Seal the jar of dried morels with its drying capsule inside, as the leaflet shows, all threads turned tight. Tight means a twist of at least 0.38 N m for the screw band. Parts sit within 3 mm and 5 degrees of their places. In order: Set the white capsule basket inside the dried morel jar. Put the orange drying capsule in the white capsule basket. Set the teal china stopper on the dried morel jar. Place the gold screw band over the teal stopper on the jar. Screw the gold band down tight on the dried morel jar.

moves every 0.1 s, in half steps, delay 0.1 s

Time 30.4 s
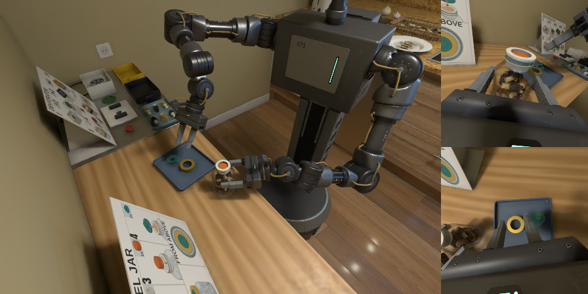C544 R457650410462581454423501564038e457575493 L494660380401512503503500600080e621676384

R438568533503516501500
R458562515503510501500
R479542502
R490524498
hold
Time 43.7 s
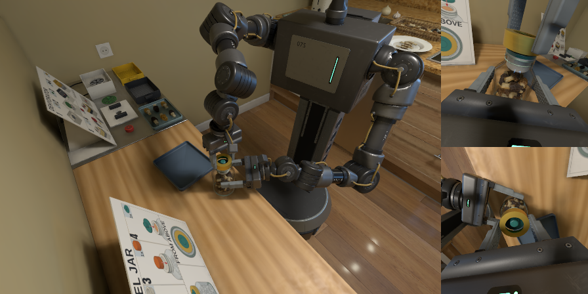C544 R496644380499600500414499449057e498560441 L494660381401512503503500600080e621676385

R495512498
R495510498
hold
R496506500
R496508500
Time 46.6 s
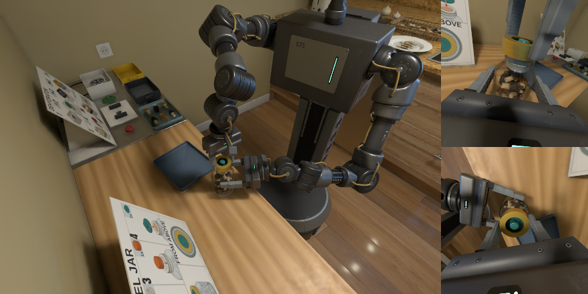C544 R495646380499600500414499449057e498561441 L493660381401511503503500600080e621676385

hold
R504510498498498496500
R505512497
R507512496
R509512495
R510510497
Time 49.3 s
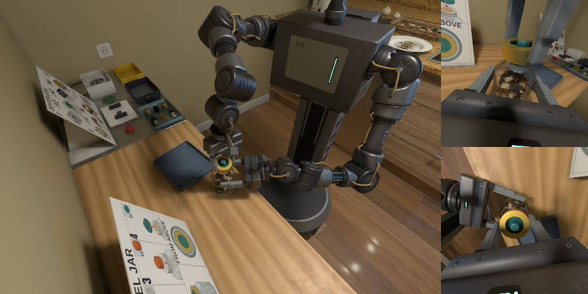C544 R496647380499600499414499449057e497561441 L493660381401511503503500600080e621677385

R499502503
R499502498
R501502497
R503502496
R506502499
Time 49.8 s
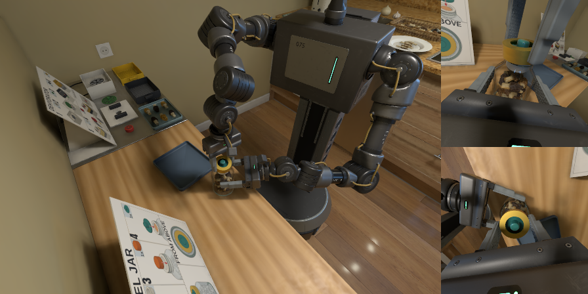C544 R496647380500600500414500449057e497562441 L493660381401512503503500600080e621676384

hold
hold
hold
R502500499
R499498498
R503498496500500500500
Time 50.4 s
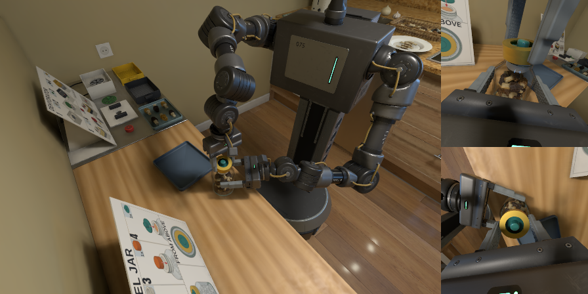C544 R496647380500600500414500449057e497561441 L493660381401511503503500600080e621676385

R504500495
R509500500
R509500504
R508500507
R504502507
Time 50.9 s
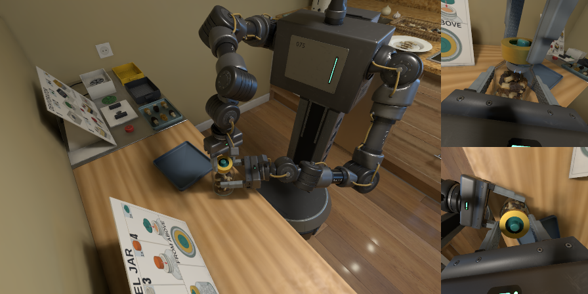C544 R496647379499600499414498449057e498561441 L493660381401511503504500600080e621677385

R499502507
R497502504
R497502499
R500502496
R503502496
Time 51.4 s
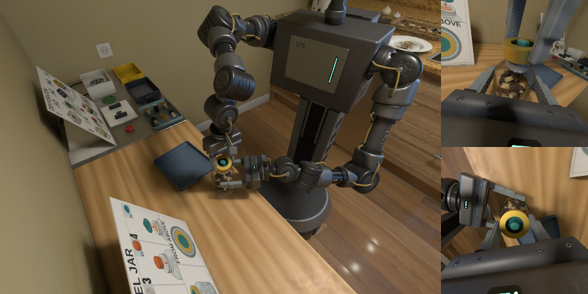C544 R496647380500600500414499449057e497561441 L493660381401512504504500600080e621676384

R504502500
hold
hold
hold
R500500500501500497500
R497498499
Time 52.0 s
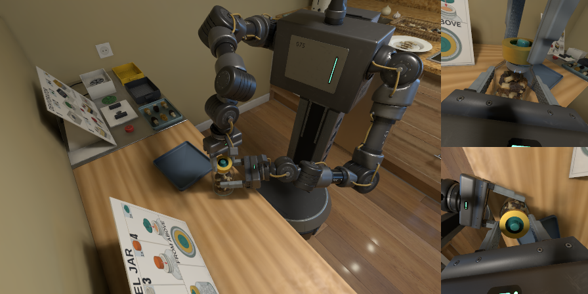C544 R496647380499600499414499449057e497561441 L493660381401511503503500600080e621676385

R501498497
R505500497
R509500500
R509500504
R506500508
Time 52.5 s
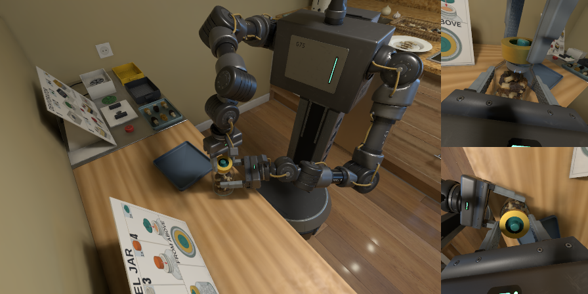C544 R496646379499600500414499449057e498561440 L493660381401511503503500600080e621676385

R503502510
R498502508
R496502505
R495502498
R497502495
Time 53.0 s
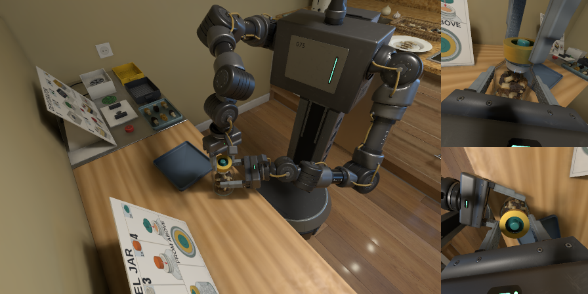C544 R496647380500600499414500449057e496561442 L493660381401512504504500600080e621676384

R503502496
R504500500
R504500503
hold
hold
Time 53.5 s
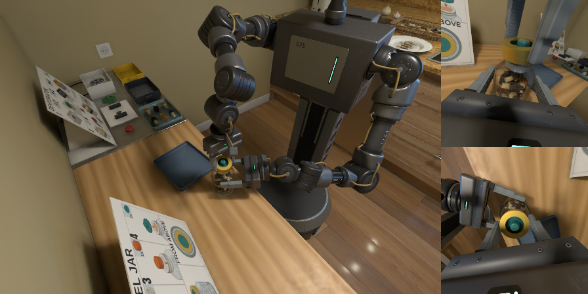C544 R496647380500600499414499449057e497561441 L493660381401511504504500600080e621676385

hold
R503500501498500496500
R503500501492500493500
R503502501488500490500
R501502502485500490500
R503500501484500488500
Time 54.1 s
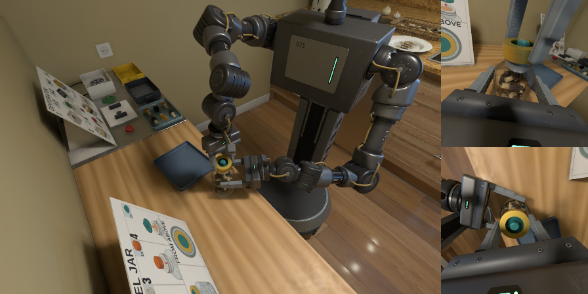C544 R496647380503600494414500449057e493561444 L493660381401512504504500600080e621676385

R504498498485500490500
R504500498489500492500
hold
R504502498498500496500
R504502500
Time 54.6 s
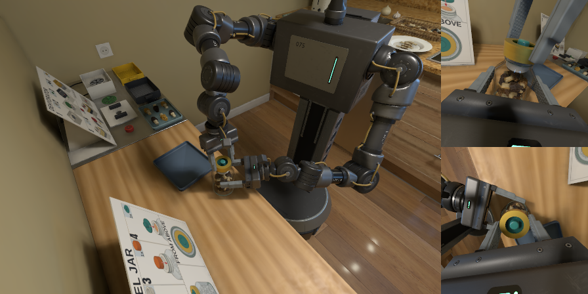C544 R496647380508599486414500449057e485563450 L493660381401512503503500600080e621676384

hold
hold
hold
R500500500500500500500
hold
hold
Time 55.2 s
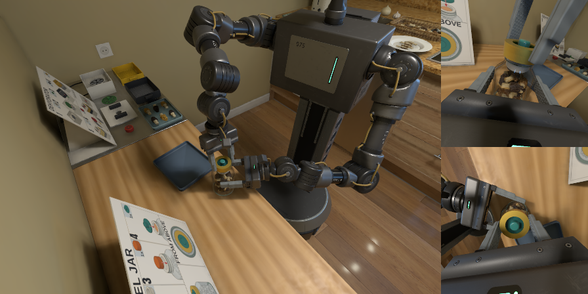C544 R496647380508599485414500449057e485563451 L493660381401512503503500600080e621676385

hold
R500500500500500500500
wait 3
R500500500500500500510
R502500499
R504500498501500497500
hold
hold
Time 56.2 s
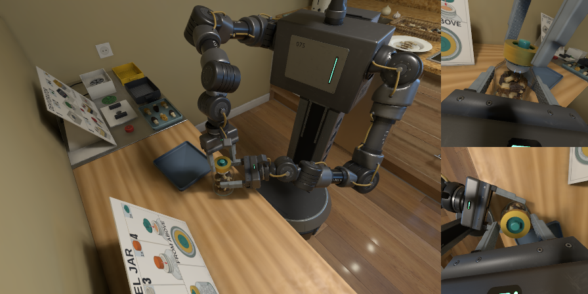C544 R496647380508599485414500449067e485563451 L493660381401512503503500600080e621676384

hold
R500500500
R500500500504500503500
R498502501511498508500
R496504502519498510500
R497504504523500513500
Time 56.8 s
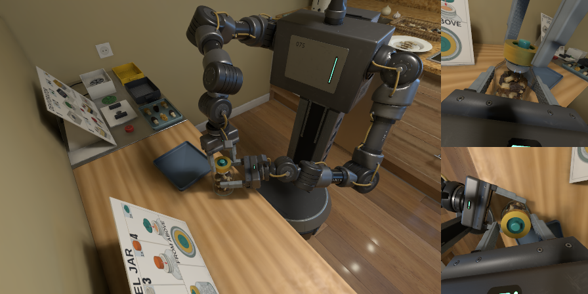C544 R496647380506599490414500449067e487562449 L493660381401512503503500600080e621676384

R499502503517500511500
hold
hold
R496500502500502500479
hold
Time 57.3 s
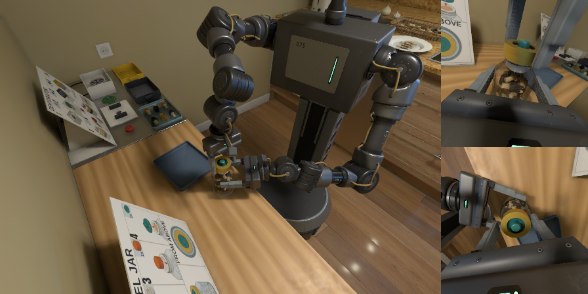C544 R496648381501600500414500449067e496562442 L493660381401512503503500600080e621676385

hold
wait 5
R502502499
R502502499500502500500
R503502501502520499500
R503502501502546499500
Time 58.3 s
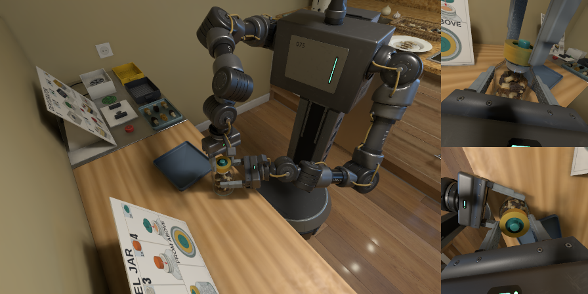C544 R495648380500600500413500450057e496562442 L493660381401511504504500600080e621676385

R503502501502580499500e496510500
R503502501502602499500
R503502501502616499500e498504501
R503502501502620499500e500502500
R503502501502620499500e502500499
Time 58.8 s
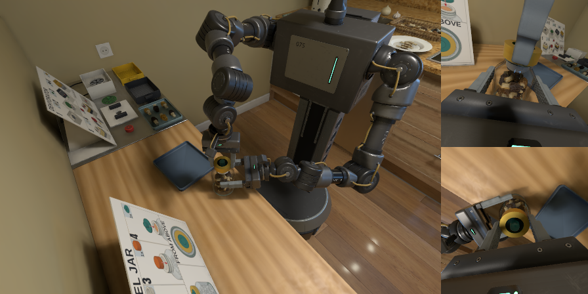C544 R495648380500600499402500522057e495564441 L493660381401511504504500600080e621676385

R504502500502620499500e503504496
R504502500501622497500e502498499
R504502500501620497500e502500499
R504502500503620496500e500504500
R504502500503620496500e501506497
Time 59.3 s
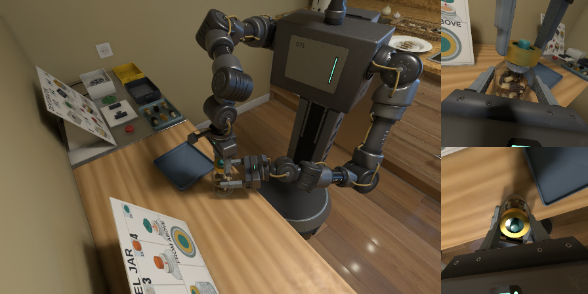C544 R495648381500600499465501594057e495563442 L493660381401511504504500600080e621676384

R504502500501622497500e501502497
R504502500501620497500e501502497
R504502500501620497500e501502497
R504502498503620496500e503504496
R506502499501620497500e501504497
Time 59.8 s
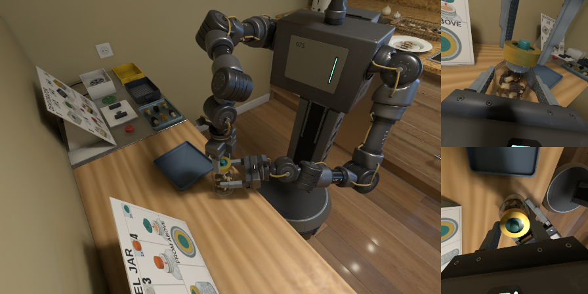C544 R495648381500600499561501580057e495564442 L493660381401511504504500600080e621676384

R505502497501618497500e501504497
R505502497501620497500e500502500
R504502498500620496500e501500497
R504502498500620496500e497506499
R504502498500618496500e497506499
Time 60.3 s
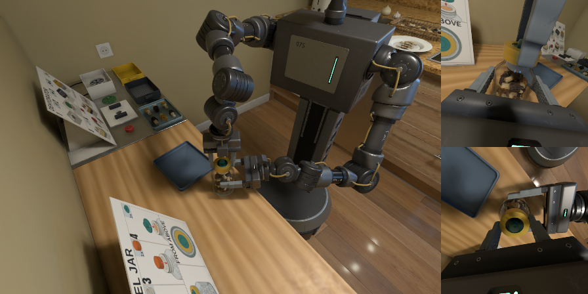C544 R495648381499600500600501493057e495564441 L493660381401512504504500600080e621676384

R504502498500600496500
R504502498500578496500e496508500
R503502496500552496500
R503502496498534496510
hold
